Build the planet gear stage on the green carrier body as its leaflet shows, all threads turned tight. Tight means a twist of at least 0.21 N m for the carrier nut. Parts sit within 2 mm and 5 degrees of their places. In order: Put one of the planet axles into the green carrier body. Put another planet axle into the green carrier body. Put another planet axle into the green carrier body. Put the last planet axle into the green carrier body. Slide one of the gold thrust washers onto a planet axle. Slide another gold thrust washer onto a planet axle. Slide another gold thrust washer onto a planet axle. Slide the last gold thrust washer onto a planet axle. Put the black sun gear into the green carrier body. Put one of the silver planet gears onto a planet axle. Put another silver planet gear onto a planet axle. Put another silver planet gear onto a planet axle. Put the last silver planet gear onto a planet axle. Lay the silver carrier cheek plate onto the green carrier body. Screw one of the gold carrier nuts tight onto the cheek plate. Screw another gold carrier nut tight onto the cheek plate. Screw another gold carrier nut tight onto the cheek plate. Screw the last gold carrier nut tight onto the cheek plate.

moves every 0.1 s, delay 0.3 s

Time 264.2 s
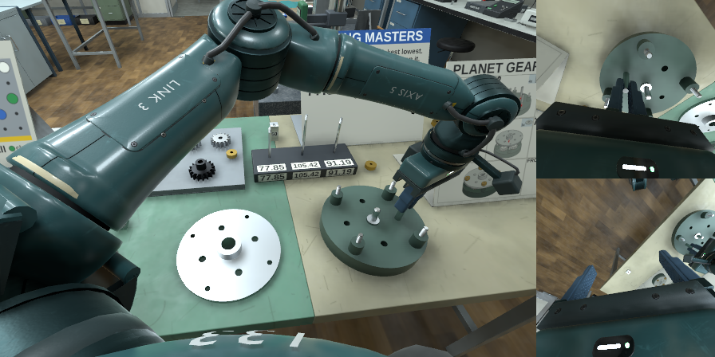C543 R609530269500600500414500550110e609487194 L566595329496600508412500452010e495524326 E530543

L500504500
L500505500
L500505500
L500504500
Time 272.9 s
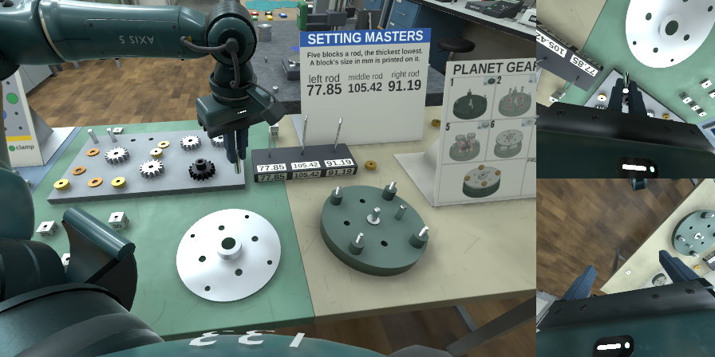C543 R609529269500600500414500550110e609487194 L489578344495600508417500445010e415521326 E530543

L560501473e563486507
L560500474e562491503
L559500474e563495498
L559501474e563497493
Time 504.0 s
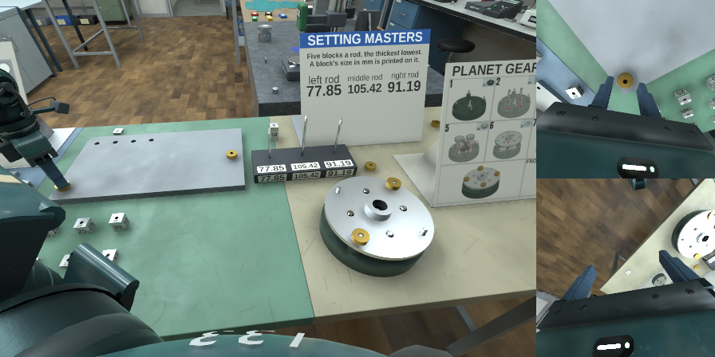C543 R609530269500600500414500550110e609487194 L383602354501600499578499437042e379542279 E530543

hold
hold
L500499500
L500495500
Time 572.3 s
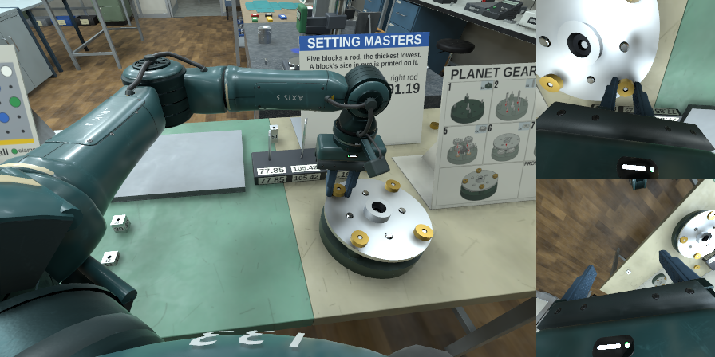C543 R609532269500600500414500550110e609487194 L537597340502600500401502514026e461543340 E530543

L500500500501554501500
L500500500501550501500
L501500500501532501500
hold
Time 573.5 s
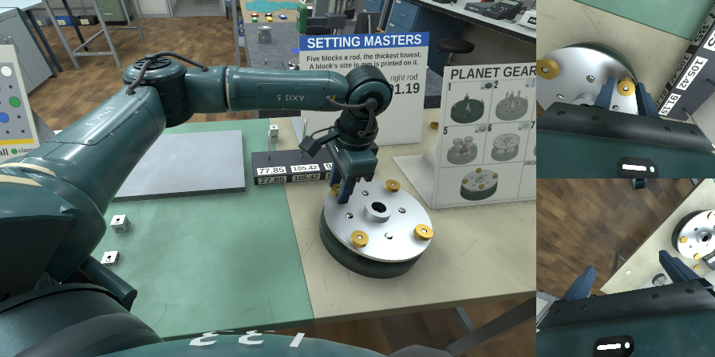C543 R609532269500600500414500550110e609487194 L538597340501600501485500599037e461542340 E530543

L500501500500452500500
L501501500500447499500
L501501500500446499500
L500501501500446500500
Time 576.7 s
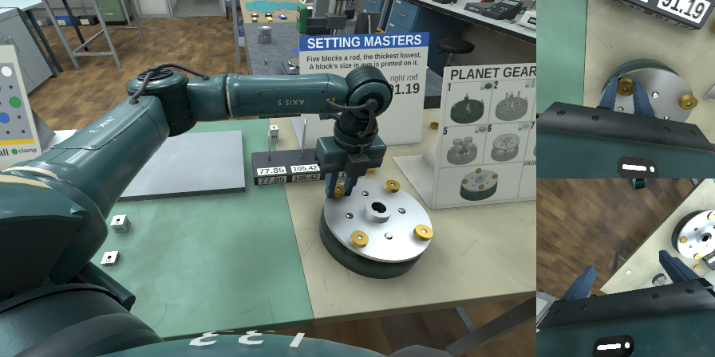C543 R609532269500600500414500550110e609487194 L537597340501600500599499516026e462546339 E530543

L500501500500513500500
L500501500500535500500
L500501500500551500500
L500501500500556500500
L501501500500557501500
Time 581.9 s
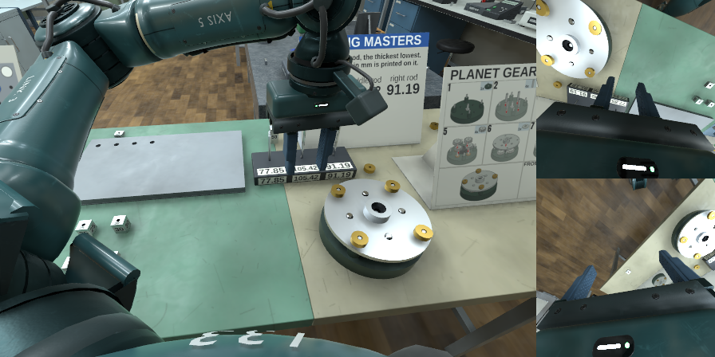C543 R609532269500600500414500550110e609487194 L516565323501600500402501480038e443527338 E530543

hold
hold
hold
hold
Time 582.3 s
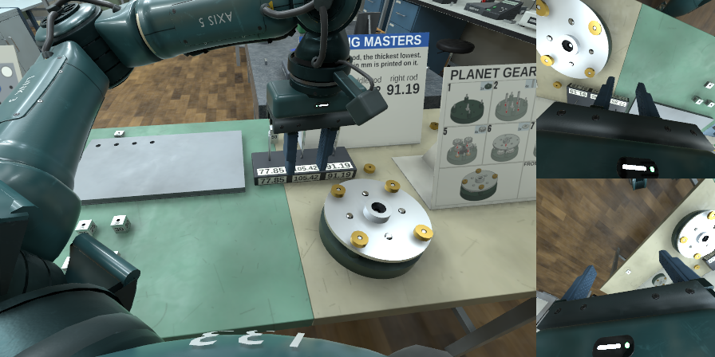C543 R609532269500600500414500550110e609487194 L516565323501600500402501480038e443527338 E530543

hold
hold
hold
hold
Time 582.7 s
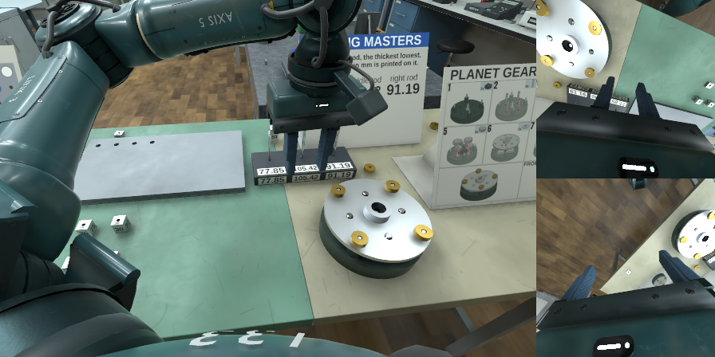C543 R609532269500600500414500550110e609487194 L516565323501600500402501480038e443527338 E530543

done
